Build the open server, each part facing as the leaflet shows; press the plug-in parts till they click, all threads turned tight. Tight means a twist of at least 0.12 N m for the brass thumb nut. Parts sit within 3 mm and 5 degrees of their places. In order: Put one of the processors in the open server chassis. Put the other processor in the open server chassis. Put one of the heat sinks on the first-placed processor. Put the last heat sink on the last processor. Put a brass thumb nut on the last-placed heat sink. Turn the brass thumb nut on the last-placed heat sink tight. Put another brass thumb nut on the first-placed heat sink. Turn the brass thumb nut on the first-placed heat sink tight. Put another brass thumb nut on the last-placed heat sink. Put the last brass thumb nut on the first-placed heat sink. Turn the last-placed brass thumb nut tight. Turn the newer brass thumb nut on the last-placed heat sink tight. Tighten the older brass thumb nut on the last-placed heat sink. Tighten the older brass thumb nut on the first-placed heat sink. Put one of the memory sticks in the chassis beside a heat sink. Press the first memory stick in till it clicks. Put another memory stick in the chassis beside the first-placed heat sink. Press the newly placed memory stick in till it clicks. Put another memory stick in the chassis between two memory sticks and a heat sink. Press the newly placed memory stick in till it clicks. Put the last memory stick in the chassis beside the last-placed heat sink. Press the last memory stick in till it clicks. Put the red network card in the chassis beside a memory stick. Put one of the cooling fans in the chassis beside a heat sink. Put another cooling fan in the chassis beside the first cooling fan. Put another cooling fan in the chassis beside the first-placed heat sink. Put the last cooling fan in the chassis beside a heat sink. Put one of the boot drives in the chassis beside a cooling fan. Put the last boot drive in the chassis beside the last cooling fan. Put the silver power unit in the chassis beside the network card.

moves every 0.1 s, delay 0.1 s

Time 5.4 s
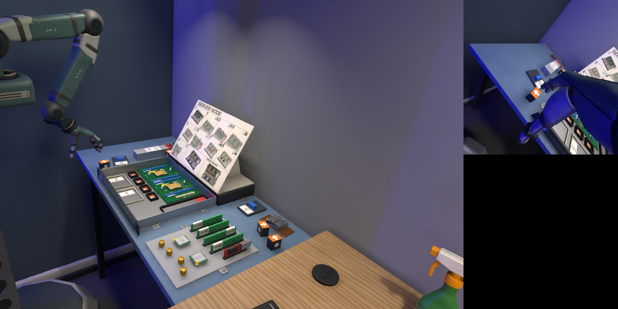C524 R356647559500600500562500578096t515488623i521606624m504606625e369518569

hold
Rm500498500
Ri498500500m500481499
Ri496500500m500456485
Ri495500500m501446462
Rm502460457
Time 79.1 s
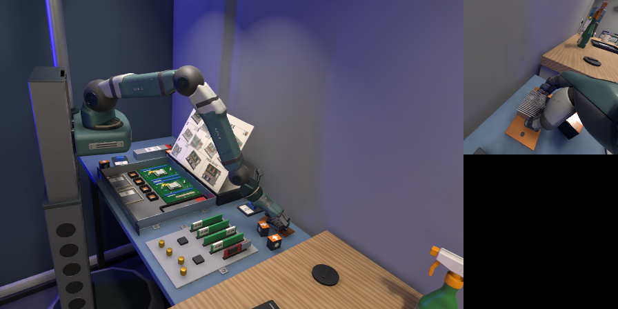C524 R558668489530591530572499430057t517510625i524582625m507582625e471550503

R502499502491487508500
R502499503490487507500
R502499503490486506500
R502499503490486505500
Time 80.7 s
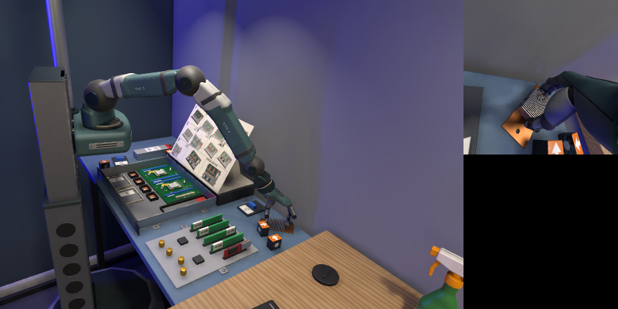C524 R559668490499600491599500490057t515510625i524582625m507581625e472551506

hold
R500500501500500500500
hold
hold
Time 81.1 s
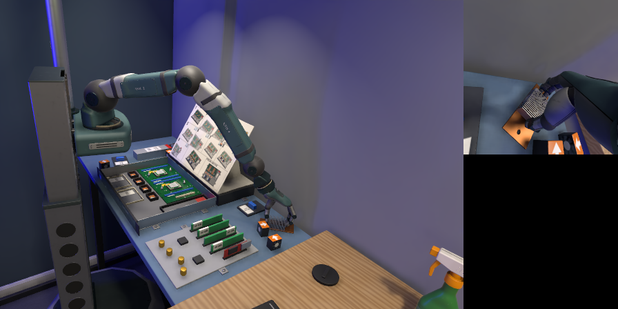C524 R559668490499600491599500490057t514510625i524582625m507581625e472551507

hold
Rt501514499i499492500m500495499
Rt502525496i499487499m500490498
R500497500t503535492i498482497m499486496
R500493500m499486496
R500480500t504534492i498480497m499484496
R500465500
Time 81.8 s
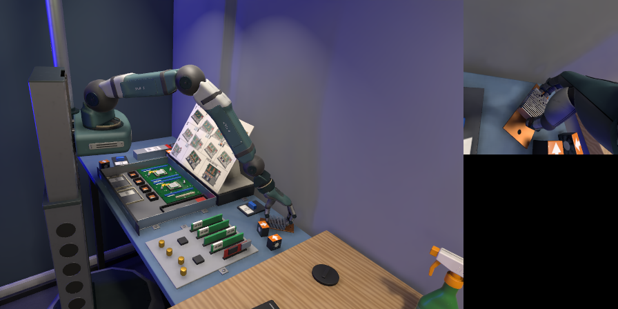C524 R559667490499600491599500490054t514512624i523582625m506581625e471548507

R499452500
R497446501
R496444502
R495444503
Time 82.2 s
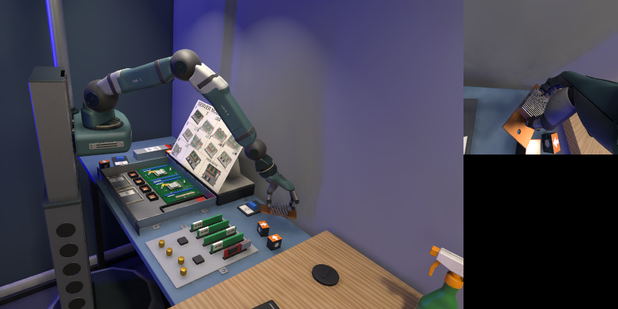C524 R558646490499600491599500490054t515512624i523582625m506580625e464533508

R493445504500499500500
R491445506
R489446507
R485448509500499501500
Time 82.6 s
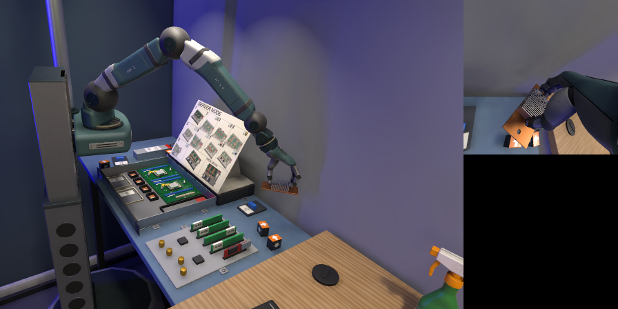C524 R555623493500600491600499491054t515512624i523582625m506580625e454518511

R480451512500498501500
R474455515500498500500
R467463520500497500500
R461472524500497501500
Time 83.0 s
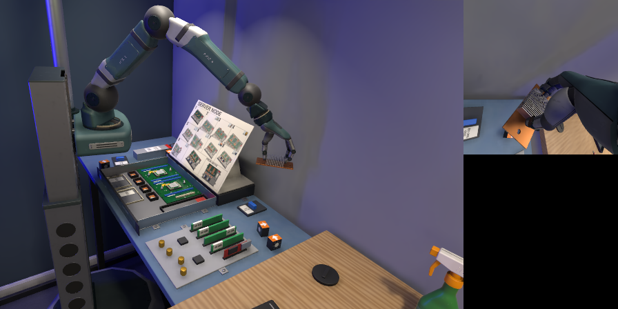C524 R546604498500600491600499493054t515512624i523582625m506580625e440504516

R457484527500496501500
R455494529500495500500
R455499531500495500500
R456500533500494501500
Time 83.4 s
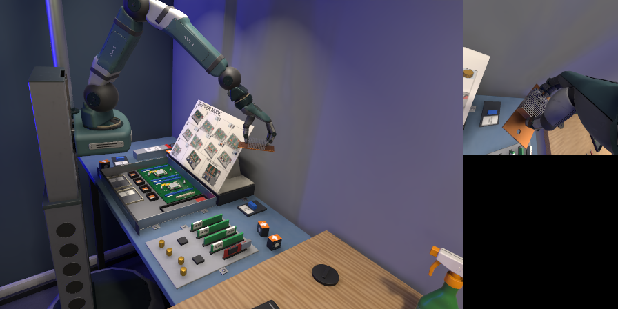C524 R527598510501600491600499500054t515512624i523582625m506580625e424496521

R458500536500493501500
R460500539500492501500
R464499542500490501500
R468499545500489501500
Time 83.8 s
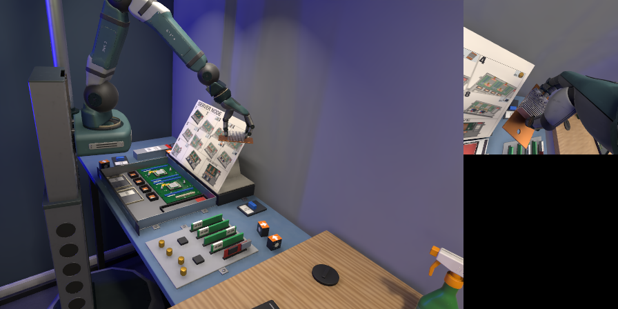C524 R509598528502600491599500513054t515512624i523582625m506580625e410491525

R472499549500488501500
R475501550501487501500
R481507542501489500500
R487512530501492500500
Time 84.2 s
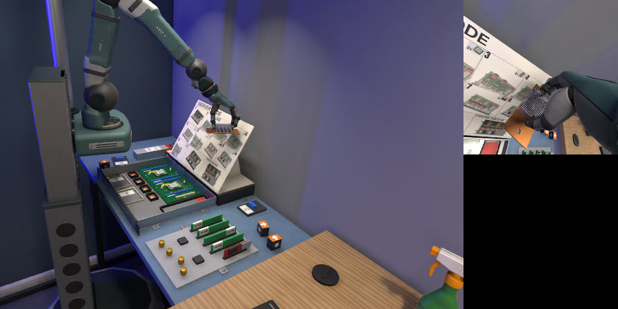C524 R499598545503600491596500528054t515512624i523582625m506580625e404490527

R493510517
hold
hold
hold
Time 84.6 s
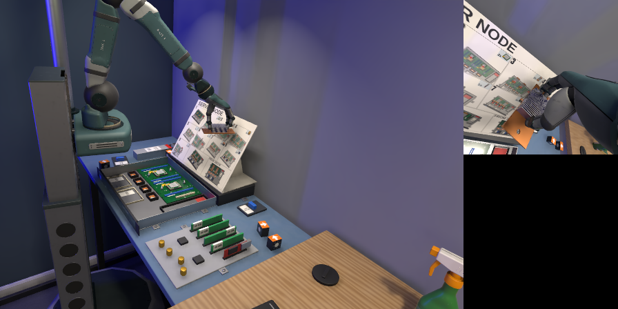C524 R497602550503600492594500533054t515512624i523581625m506580625e405490527

hold
hold
hold
B497500500
B486500500
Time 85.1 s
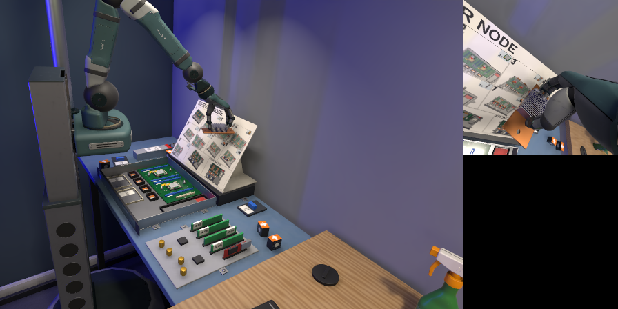C524 R497602551503600492594500533054t515512624i523581625m506580625e405490527

B471500501
B457500501
B448500501
B442500501
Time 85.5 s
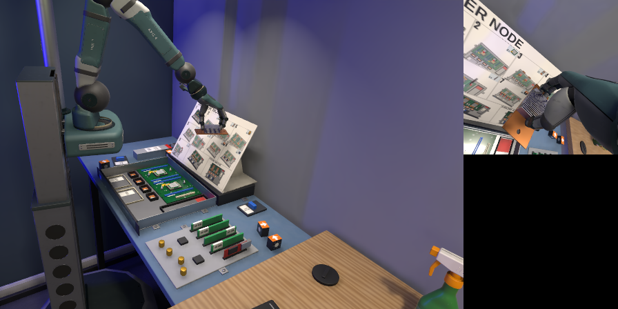C524 R485602545503600492594500533054t515512624i523581625m506580625e390490520

B441500502
B443500501
B451500501
B462500500
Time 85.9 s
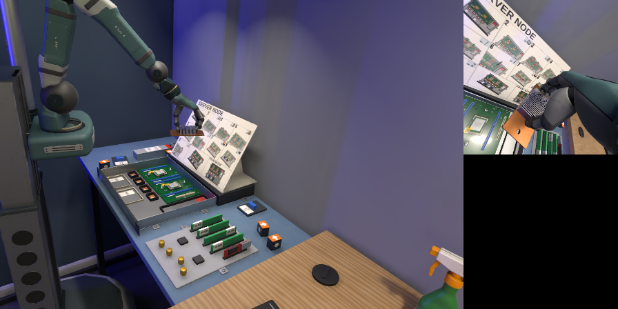C524 R459602534503600492594500533054t515512624i523581625m506580625e368490510

B476500500
hold
hold
hold
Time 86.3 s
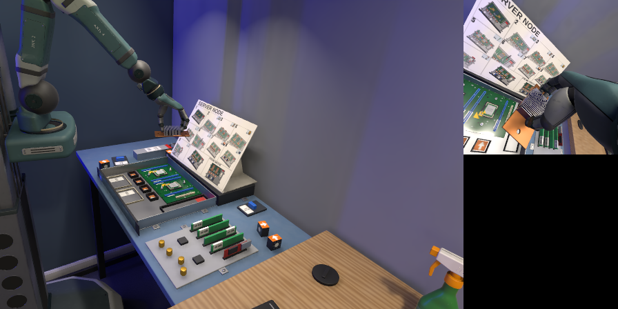C524 R454602531503600492594500533054t515512624i523581625m506580625e363490508

hold
hold
hold
hold
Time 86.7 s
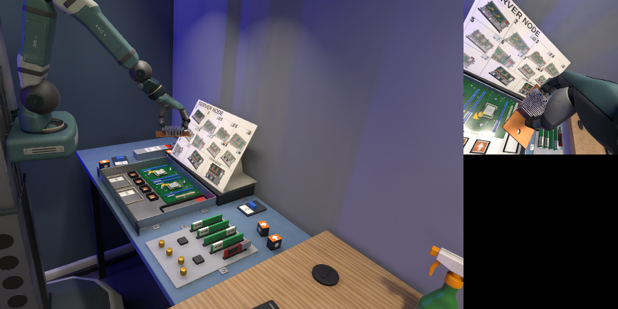C524 R454602531503600492594500533054t515512624i523581625m506580625e363490508

R492502509500497500500
R484505519500495500500
R481513529501492500500
R483522536501490500500
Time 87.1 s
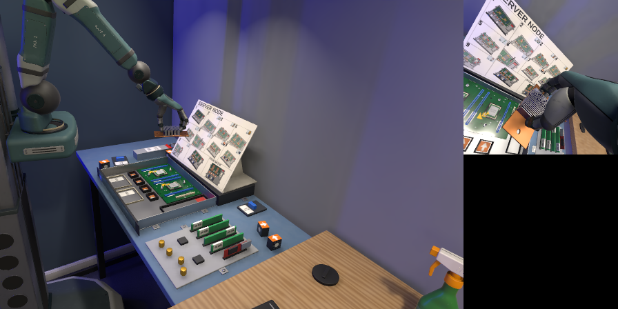C524 R450605538504600492592500540054t515512624i523581625m506580625e363491509

R484529538501490501500
R483533536501490501500t502535492m500485497
R482536533501491500500
R482538530501492500500
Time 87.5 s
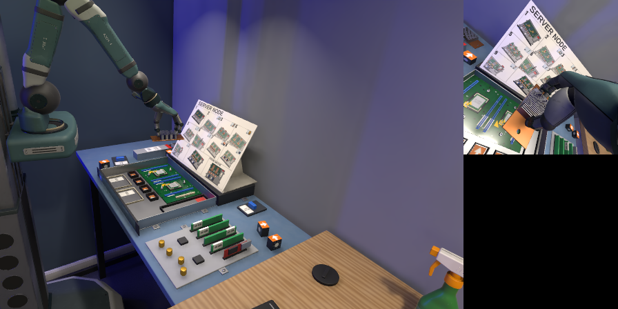C524 R444617551504600493586500551054t515512624i524581625m507580625e374494516

R483540527501492501500
R484542525500493501500
R485544522501494500500
R486546519501495500500
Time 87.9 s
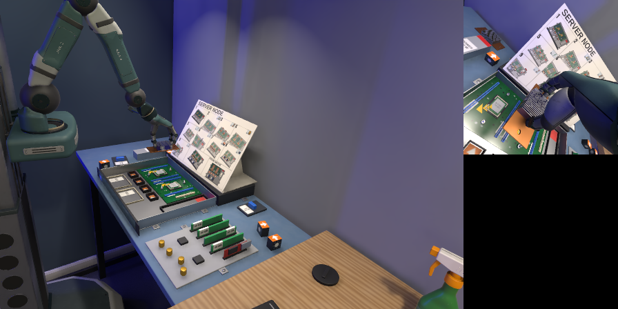C524 R438635562504600494580500560054t514512624i524581625m507580625e388502529

R488547516501495500500
R491546514500496500500
R494540512500497500500
R497531510500498500500
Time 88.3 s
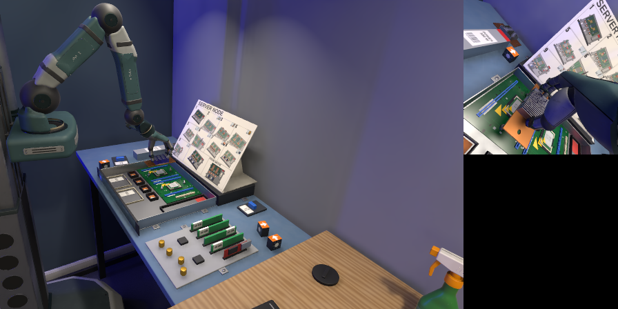C524 R434655569504600495576500565054t514512624i524581625m507580625e401517542

R499517506
hold
R499499500
hold
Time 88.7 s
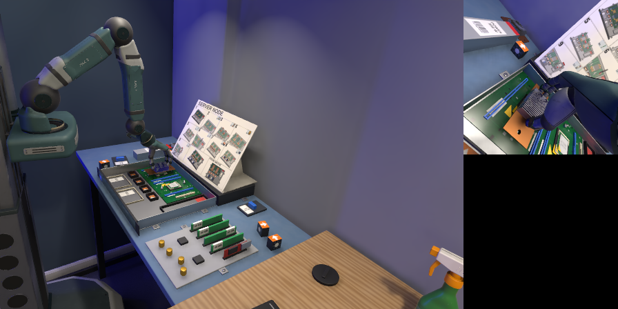C524 R434661571504600495575500566054t514512624i524581625m507580625e403521544

R500499500500500500500
hold
Rt504534492
hold
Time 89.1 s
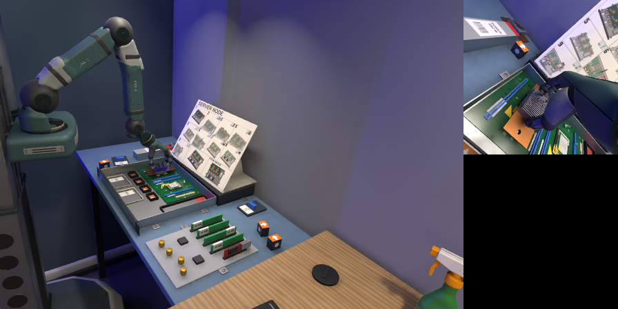C524 R434661571504600495575500566054t514512624i524581625m507580625e403521544

hold
hold
hold
R500498500
hold
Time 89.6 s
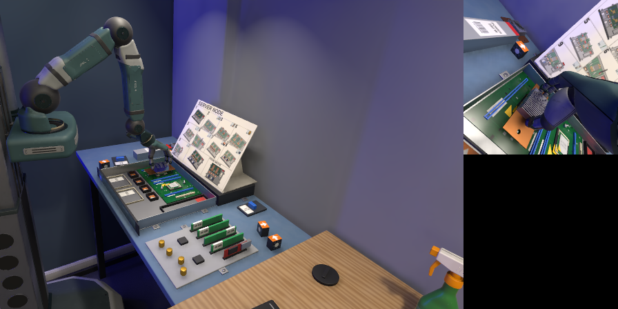C524 R434661571504600495575500566054t515512624i524581625m507580625e403521544

hold
hold
R500499499501501500500
R500500499
R500505499
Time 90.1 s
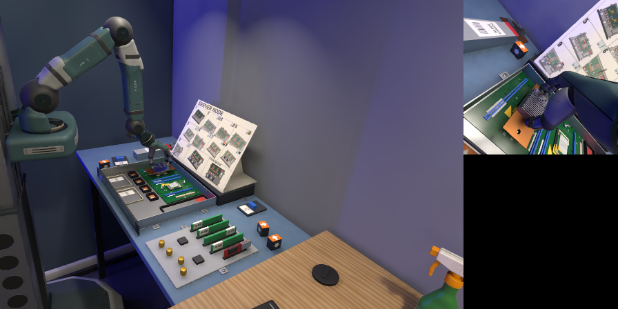C524 R434661571504600496575499566054t515512624i524581625m507580625e403521544

R500508499
R500506499
R500501500
hold
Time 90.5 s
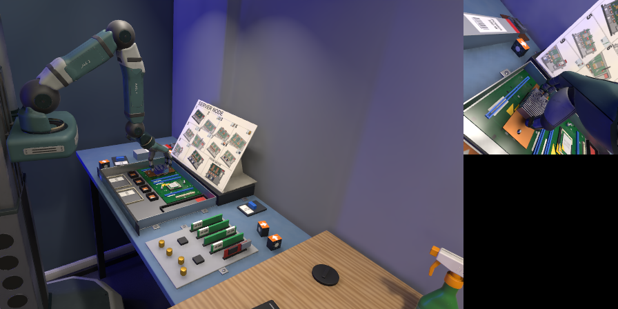C524 R434664571504600496575499566054t515512624i524581625m507580625e405524545

hold
Rt504533493i498481497
R500500500t502516498i499491499m500493498
Rt500499500i500501500m500501500
Rt499498500i500502500m500502500
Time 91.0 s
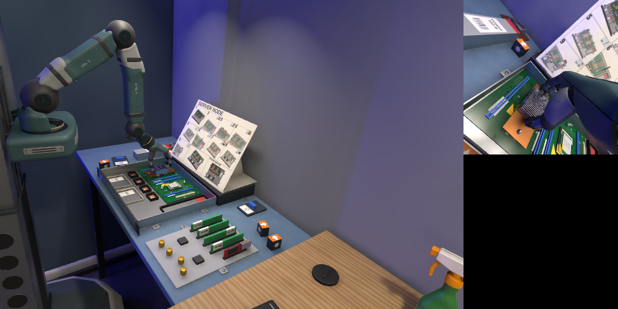C524 R434664571504600496575499566056t515510624i524582625m507581625e405524545

Rt499496500i500504500m500504500
Rt500492500i500509500m500509500
Rt500493500i500507500m500507500
Rt500497500i500502500m500503500
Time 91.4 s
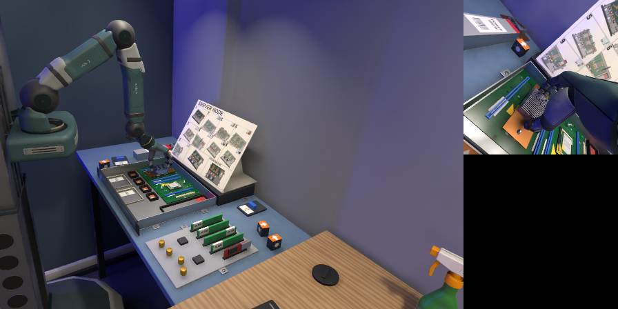C524 R434664571504600496575499566069t515504625i524589626m507588626e405524545

Rt500501500
R500495500
R500489500t500502500i500499500
R500485500
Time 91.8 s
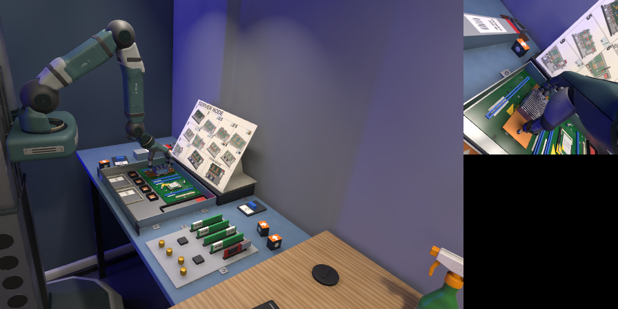C524 R434663571504600496575499566071t515504625i524589625m507589625e403522544

R499484499
R500488499
R500494500
hold
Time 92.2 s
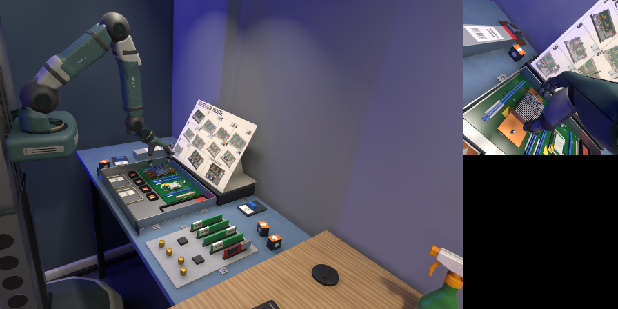C524 R434657571505600496575499566069t515504625i524589625m507589625e401517542

hold
hold
hold
hold
R488500507499494498500
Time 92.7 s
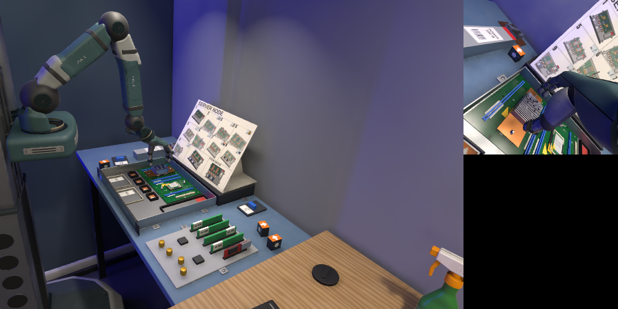C524 R434657571504600496575499566069t515504625i524589625m507589625e400517542

R475499515498488496500
R468499520498484495500
R467499523498483495500
R467499525498482495500
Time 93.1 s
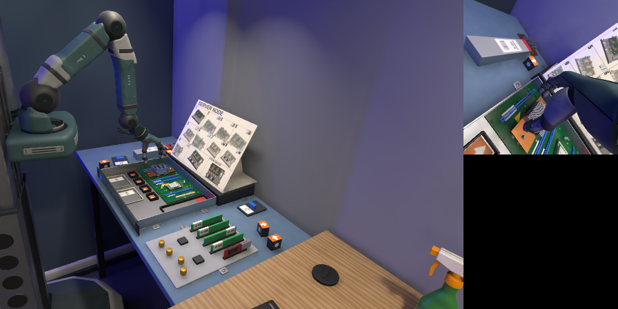C524 R422657578512599495559497580069t515504625i524589625m507589625e395517549

R467499527498482495500
R466499527499482495500
R465499526499482495500
R464499525499482495500
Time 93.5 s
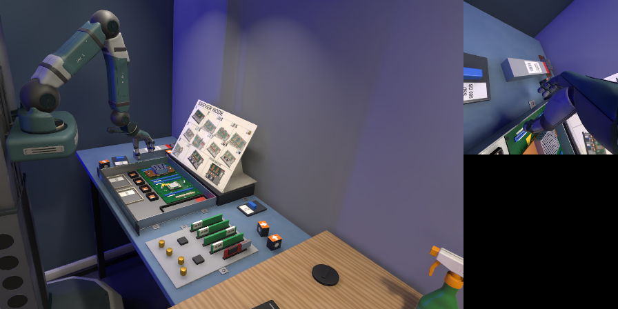C524 R408656591522597497532496595069t515505625i524589625m507589625e387517556

R463499524500482495500
R462499523500482495500
R460500522500482495500
R459500520500482495500
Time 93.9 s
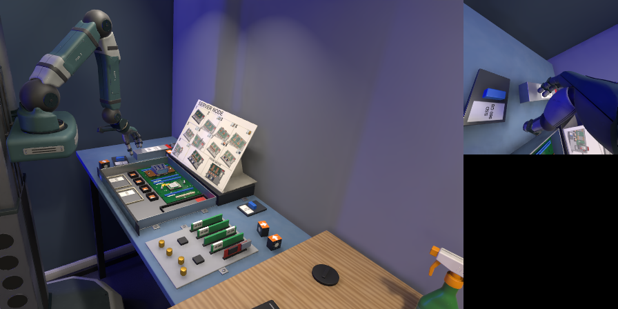C524 R394656600530596502509495600069t515505625i524589625m507589625e377518562

R458499517500482495500
R457499515501482494500
R457499514501482494500
R456500512501482494500
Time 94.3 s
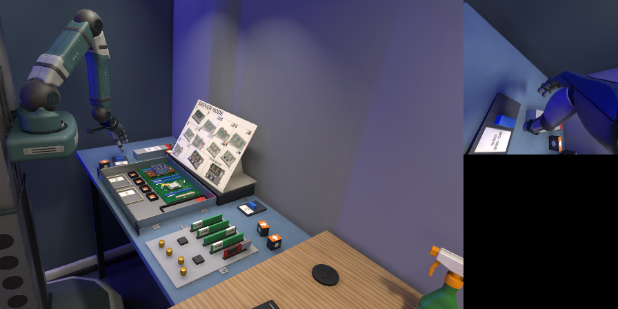C524 R375655608537592513478496597069t515505625i524589625m507589625e366519567

R456499511502482495500
R456499509502482495500
R456499507502482494500
R455499505502482494500
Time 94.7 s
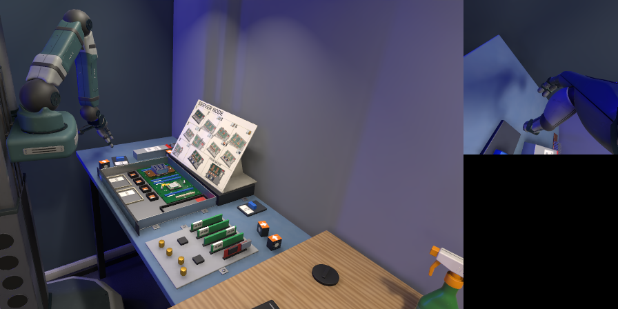C524 R360655612540589523456496590069t515505625i524589625m507589625e354519570

R456499503502482494500
R456500502503483494500
R457500502504483494500
R460499502503484495500
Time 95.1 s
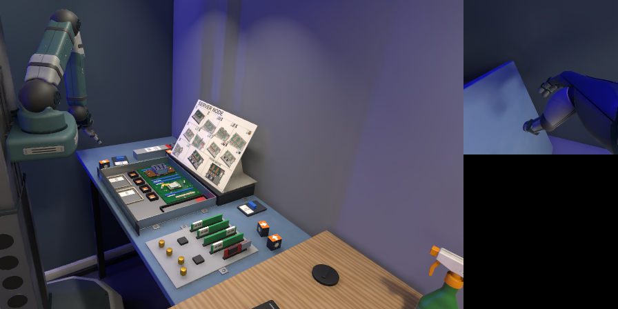C524 R342654615540583537434499575069t515505625i524589625m507589625e343521571

R465499502503486495500
R478500501502491497500
R491500500
hold
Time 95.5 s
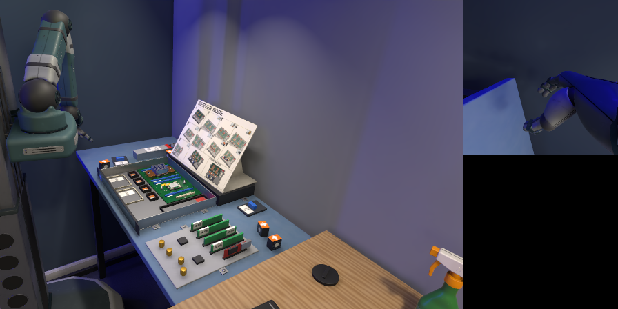C524 R332654616539580545424501565069t515505625i524589625m507589625e337521570

hold
hold
hold
B500500498
B498500493
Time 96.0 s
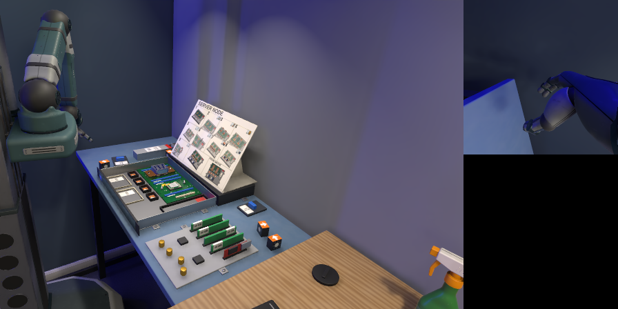C524 R332654616539580545424500565069t515505625i524589625m507589625e337521570

B496500484
B494500475
R501500500 B493500467
B491500459
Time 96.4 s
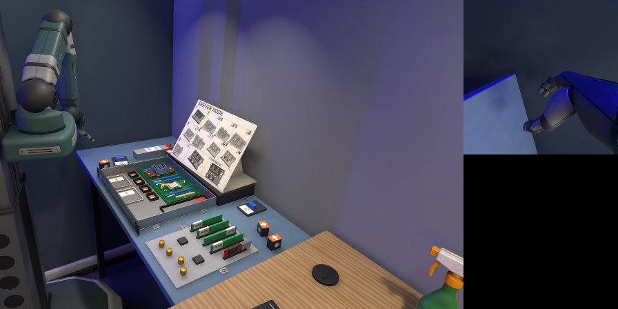C524 R338654615542580542429500570069t515505625i524589625m507589625e340521569

B489500452
B487501445
B486501439
B485501434
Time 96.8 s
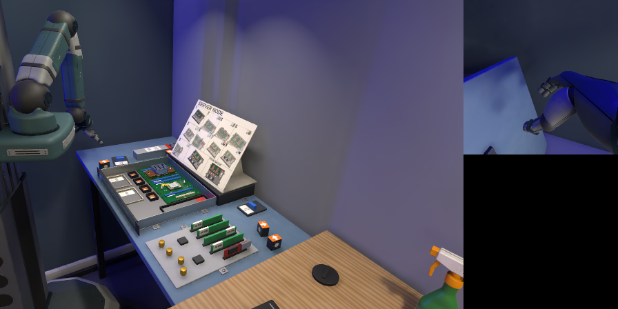C524 R352654611548580535441500581069t515505625i524589625m507589625e346521566

R501500500 B484501429
B483501424
B482501421
B482502419
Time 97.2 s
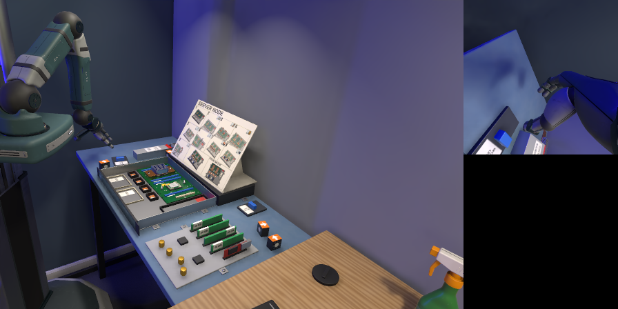C524 R370654603555580523460500592069t515505625i524589625m507589625e354521559

B481502417
B481502417
B481502418
R500500499 B481502418
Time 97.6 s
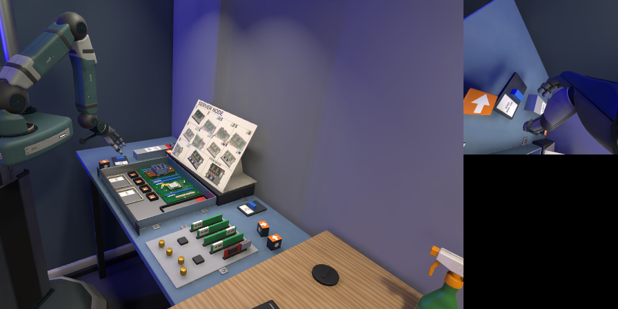C524 R387654588559580509485500599069t515505625i524589625m507589625e361521550

B482502420
B482502423
B483502426
B484501431
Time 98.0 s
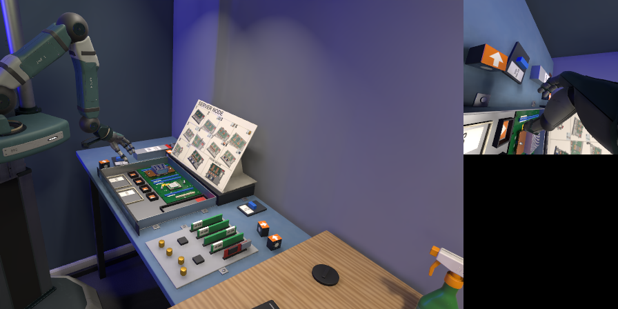C524 R399654571559580495508500600069t515505625i524589625m507589625e365521541

B486501436
B487501441
B488501447
R500499500 B490501454
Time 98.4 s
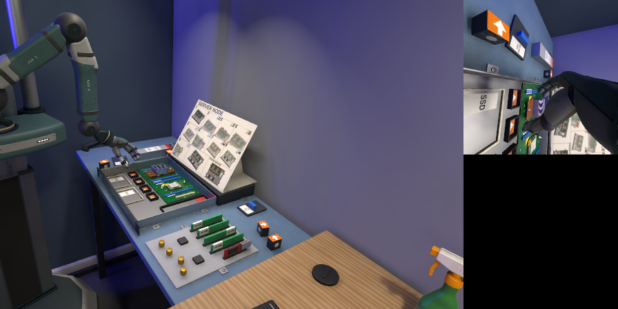C524 R406654557557580484526500597069t515505625i524589625m507589625e367521533

B492501462
R500500500 B493501469
B495501478
B497501486
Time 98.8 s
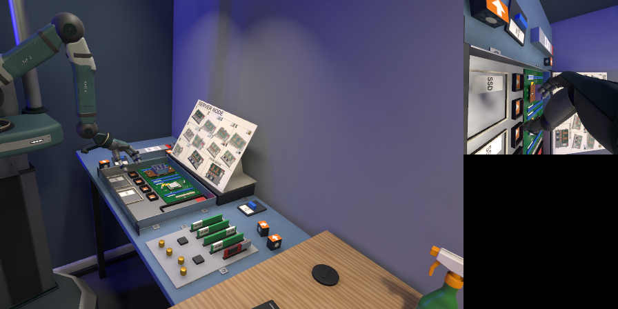C524 R408654549556580479535500594069t515505625i524589625m507589625e367521528

R500500501
B504501503
B512501513
B521501522
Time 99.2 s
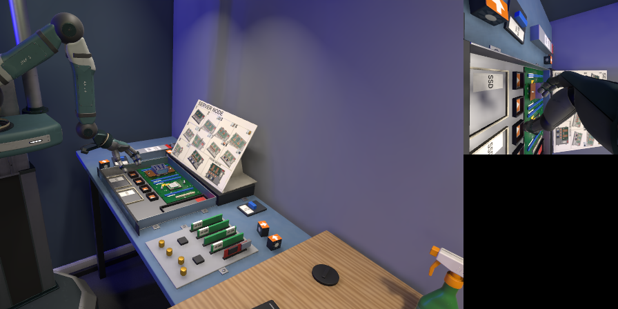C524 R409654550556580480533500595069t515505625i524589625m507589625e368521528

R501500499 B529501529
B537502536
B544502545
R500500500 B550502552
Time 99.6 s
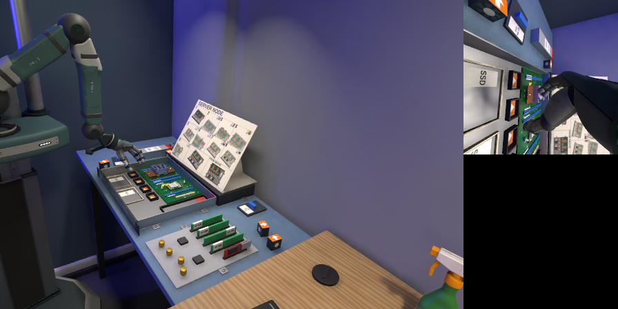C524 R414654552558580487522500598069t515505625i524589625m507589625e376521526

B556503560
B561504568
R500500501 B565504573
B568505575
